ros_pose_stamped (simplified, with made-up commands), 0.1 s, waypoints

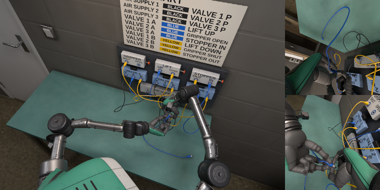R 573 -107 227, -26 -20 -94, 45 84 -30, 2, tips 17 35 106, 19 58 108, 6 45 63, -10 43 56, -22 41 51. L 553 -94 237, 90 -44 4, 23 54 81, 3, tips 15 -37 124, 25 -55 126, 6 -54 125, -10 -40 59, -21 -40 53. Base. Camera 47 -154 1104, 56 21 -80, 34 -94 -1
right_pose: {position: {x: 0.5728, y: -0.1066, z: 0.2269}, orientation: {x: -0.250, y: -0.954, z: 0.132, w: 0.103}}
right_gripper: {position: 0.0017}
right_thumb: {thumb_x: 0.0173, thumb_y: 0.0349, thumb_z: 0.1061}
right_index: {index_x: 0.0188, index_y: 0.0578, index_z: 0.1077}
right_middle: {middle_x: 0.0065, middle_y: 0.0454, middle_z: 0.0630}
right_ring: {ring_x: -0.0103, ring_y: 0.0426, ring_z: 0.0563}
right_little: {little_x: -0.0218, little_y: 0.0414, little_z: 0.0510}
left_pose: {position: {x: 0.5532, y: -0.0942, z: 0.2369}, orientation: {x: 0.444, y: 0.531, z: 0.175, w: 0.700}}
left_gripper: {position: 0.0031}
left_thumb: {thumb_x: 0.0151, thumb_y: -0.0365, thumb_z: 0.1242}
left_index: {index_x: 0.0248, index_y: -0.0549, index_z: 0.1260}
left_middle: {middle_x: 0.0060, middle_y: -0.0543, middle_z: 0.1253}
left_ring: {ring_x: -0.0095, ring_y: -0.0401, ring_z: 0.0586}
left_little: {little_x: -0.0213, little_y: -0.0402, little_z: 0.0530}
base: {forward: 0.0000, left: 0.0000, turn_left: 0.000}

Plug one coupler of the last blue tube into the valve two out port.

right_pose: {position: {x: 0.5722, y: -0.1066, z: 0.2260}, orientation: {x: -0.253, y: -0.953, z: 0.130, w: 0.107}}
right_gripper: {position: 0.0055}
right_thumb: {thumb_x: 0.0172, thumb_y: 0.0318, thumb_z: 0.1076}
right_index: {index_x: 0.0186, index_y: 0.0605, index_z: 0.1077}
right_ring: {ring_x: -0.0106, ring_y: 0.0421, ring_z: 0.0558}
right_little: {little_x: -0.0212, little_y: 0.0405, little_z: 0.0527}
left_pose: {position: {x: 0.5536, y: -0.0939, z: 0.2369}, orientation: {x: 0.444, y: 0.530, z: 0.175, w: 0.701}}
left_gripper: {position: 0.0000}
left_thumb: {thumb_x: 0.0165, thumb_y: -0.0509, thumb_z: 0.1192}
left_index: {index_x: 0.0224, index_y: -0.0463, index_z: 0.1229}
left_middle: {middle_x: 0.0060, middle_y: -0.0474, middle_z: 0.1223}
left_ring: {ring_x: -0.0095, ring_y: -0.0410, ring_z: 0.0572}
left_little: {little_x: -0.0213, little_y: -0.0409, little_z: 0.0513}
base: {forward: 0.0000, left: -0.0004, turn_left: 0.000}
